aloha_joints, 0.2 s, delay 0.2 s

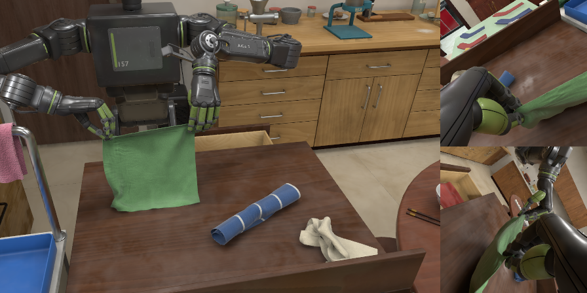R joints 82 51 -75 95 134 -58 -79, 479 -93 969, 22 43 -87, -30 88 37, 0, tips 13 42 124, 22 50 125, 3 50 126, -13 47 121, -27 49 109. L joints 84 50 -72 124 58 -80 75, 480 129 969, 9 -20 -98, -100 1 -9, 0, tips 14 -38 125, 22 -50 125, 4 -48 126, -13 -47 122, -28 -49 109. Torso joints 333. Base. Camera 1383 11 1496, -82 17 -54, 20 98 1
[1.473, 0.875, -1.250, 2.158, 1.007, -1.400, 1.308, 0.00, 0.014, -0.038, 0.125, 0.022, -0.050, 0.125, 0.004, -0.048, 0.126, -0.013, -0.047, 0.122, -0.028, -0.049, 0.109, 1.428, 0.883, -1.317, 1.658, 2.341, -1.021, -1.383, 0.00, 0.013, 0.042, 0.124, 0.022, 0.050, 0.125, 0.003, 0.050, 0.126, -0.013, 0.047, 0.121, -0.027, 0.049, 0.109, 0.333, 0.000, 0.000, 0.000]

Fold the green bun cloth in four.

[1.438, 0.911, -1.260, 2.263, 0.968, -1.417, 1.376, 0.00, 0.016, -0.052, 0.121, 0.020, -0.041, 0.123, 0.004, -0.044, 0.124, -0.013, -0.047, 0.122, -0.027, -0.050, 0.109, 1.407, 0.948, -1.350, 1.776, 2.336, -0.951, -1.380, 0.00, 0.016, 0.054, 0.121, 0.021, 0.042, 0.122, 0.004, 0.046, 0.124, -0.013, 0.048, 0.121, -0.028, 0.050, 0.109, 0.333, 0.000, 0.000, 0.000]
